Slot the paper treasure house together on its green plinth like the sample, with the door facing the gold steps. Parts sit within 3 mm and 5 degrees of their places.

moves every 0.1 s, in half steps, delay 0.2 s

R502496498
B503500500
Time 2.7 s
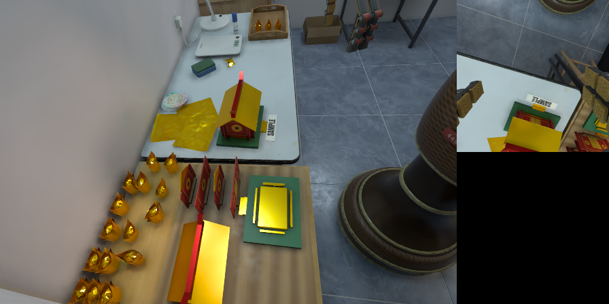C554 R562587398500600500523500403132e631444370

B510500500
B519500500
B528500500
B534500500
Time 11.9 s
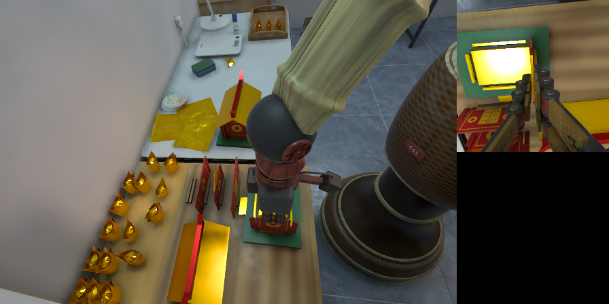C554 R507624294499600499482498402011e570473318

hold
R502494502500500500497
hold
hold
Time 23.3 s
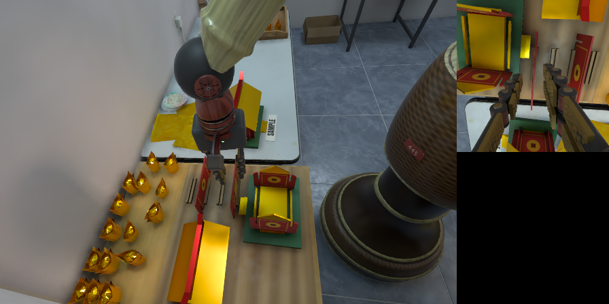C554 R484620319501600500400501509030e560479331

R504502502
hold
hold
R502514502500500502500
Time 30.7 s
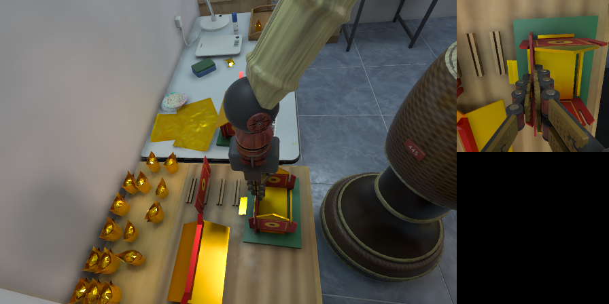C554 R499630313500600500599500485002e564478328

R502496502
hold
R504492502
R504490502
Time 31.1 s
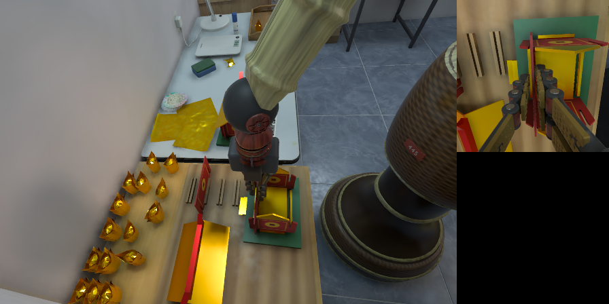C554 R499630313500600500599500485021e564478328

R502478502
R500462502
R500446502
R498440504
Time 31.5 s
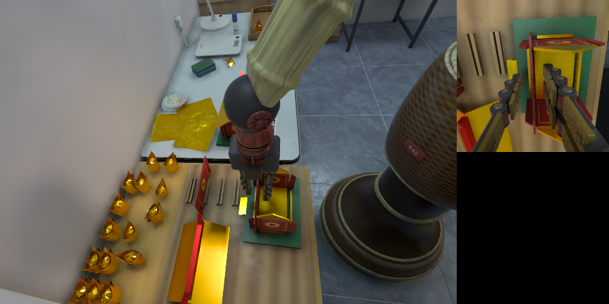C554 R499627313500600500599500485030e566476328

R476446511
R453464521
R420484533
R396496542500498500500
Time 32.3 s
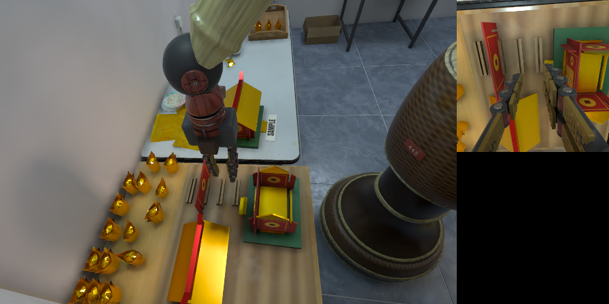C554 R475616323501600500599499487030e555484335

R466524516
R485518506
R498510502
hold
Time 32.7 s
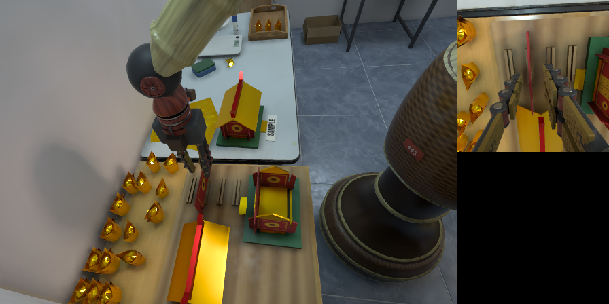C554 R463622328501600500599499487030e549492337

hold
hold
R502514500
R502532498
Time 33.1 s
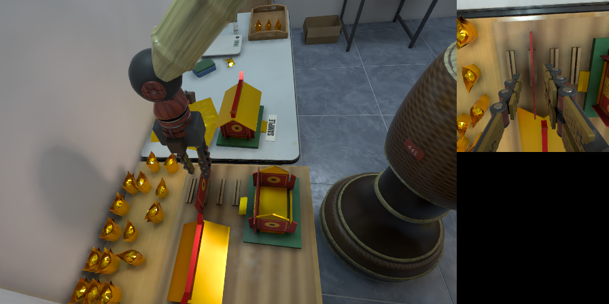C554 R463623328500600500599500487030e549493336

R502542498500498500500
R502536500500498500470
R502524502
R502512502
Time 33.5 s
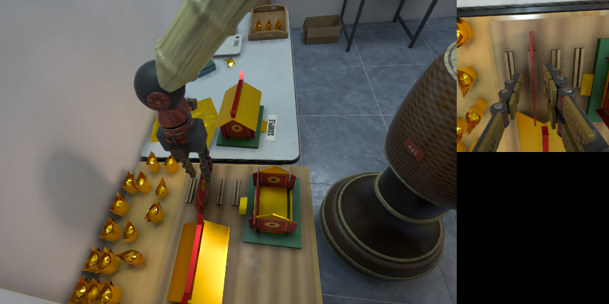C554 R463631327500600500599500488030e547498336

hold
hold
R502496500e490504499
hold
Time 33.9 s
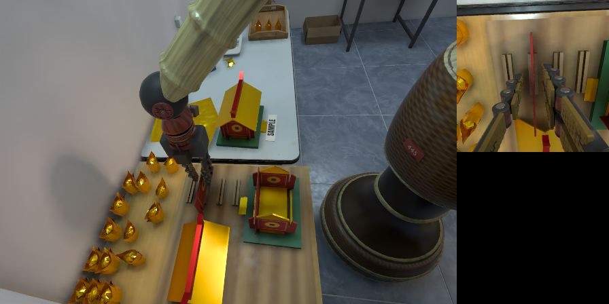C554 R463633328500600500599500488015e546499336

hold
Re490504499
hold
hold
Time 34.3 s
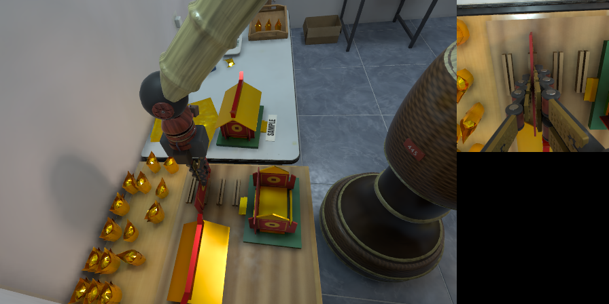C554 R463633328500600500599500488002e546499336

hold
R502478500
R502454500
R502416502
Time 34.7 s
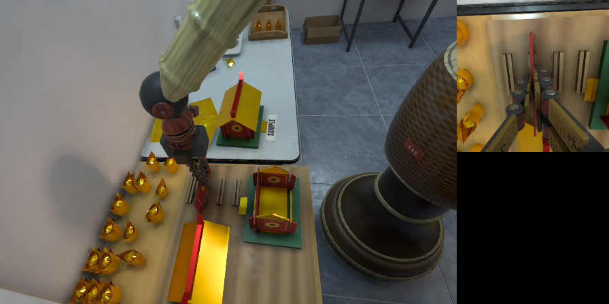C554 R463632328500600500599500488002e546498336

R504388502
R502370500
R506370499
R519388494
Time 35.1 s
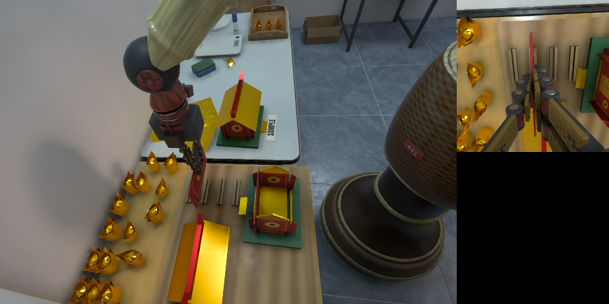C554 R463612328499600500599501488002e552485337

R542412489
R575444479500502498500
R604466470
R625486465500502498500
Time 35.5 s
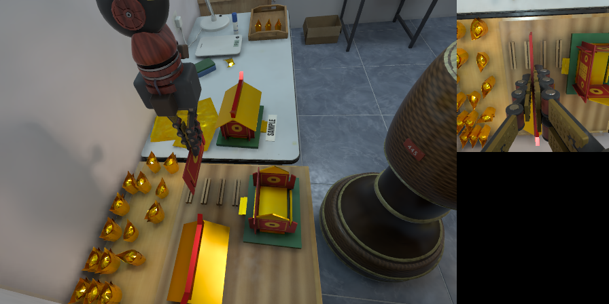C554 R474593324499600500599501487002e563471336

R631496463500502498500
R631508463
R627514463500502498500
R619526466498502498500
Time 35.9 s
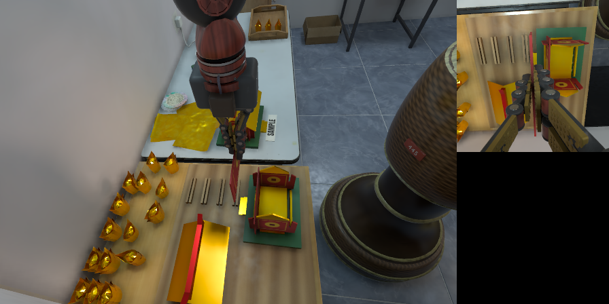C554 R500593316499600500599501486002e579458333

R602536472498502498500
R568548484
R537554492
R514548498
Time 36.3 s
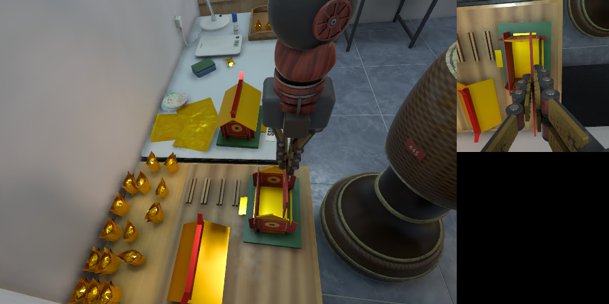C554 R517600310499600500599501485002e588455330

R504532500
R502512502
hold
hold
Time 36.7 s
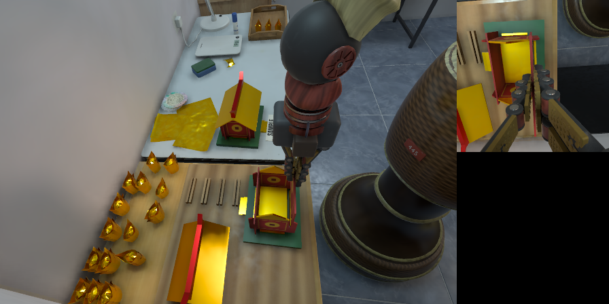C554 R519608310500600500599500485002e584458329

hold
R500504502
R500512504
R502526504
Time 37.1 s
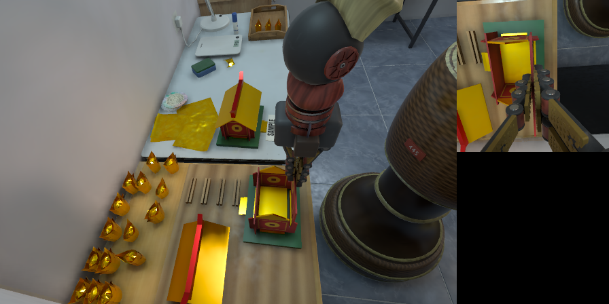C554 R519608310500600500599500485002e584458329

R502534502
R502540502
R502538502
R502530502
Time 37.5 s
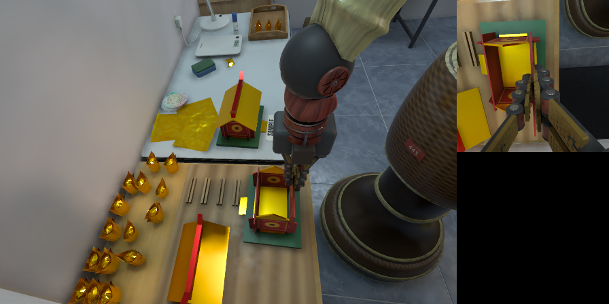C554 R519616310500600500599499485002e580462328

R502524502
R502524502
R502528502
R504528502
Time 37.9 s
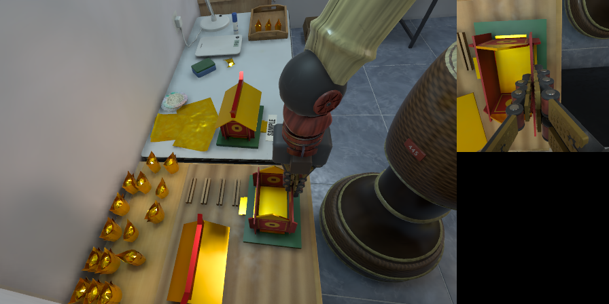C554 R519622310500600500599500485002e577466327

R503524504
R502518502
R502514502
R502510502
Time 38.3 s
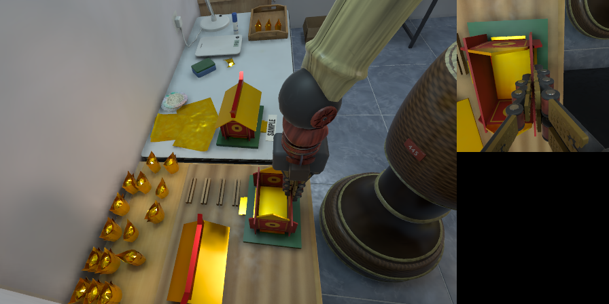C554 R519628310500600500599500485002e574470326

R500504502
R500500502
hold
hold
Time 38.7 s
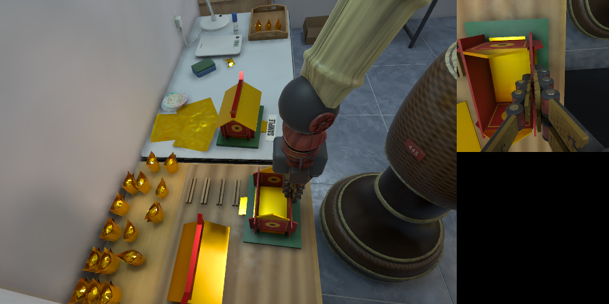C554 R519630310500600500599500485002e573471325

R502496502500500500524
hold
R502494502
hold
R502494502
R502492502500500500529
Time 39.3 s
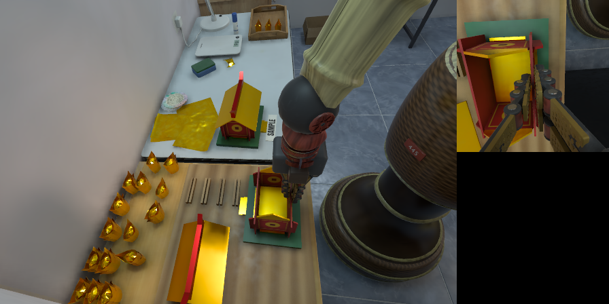C554 R519629310500600500599500485013e573471326

R500478502
R500460502
R500440500
R496428498
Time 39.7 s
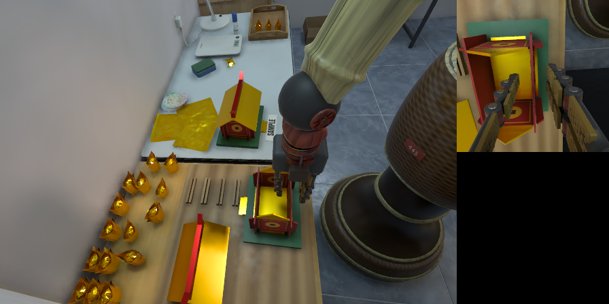C554 R519624310500600500599500485042e575468326

R475434487
R449450472
R421470454
R400486444500498498500
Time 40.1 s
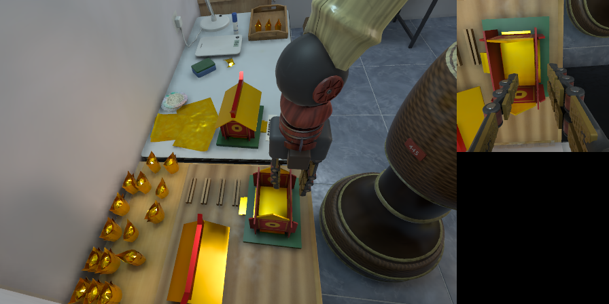C554 R514613307500600500599500485042e579463326

R392496439
R391500437498498502500
R393504437
R394508439500498504500
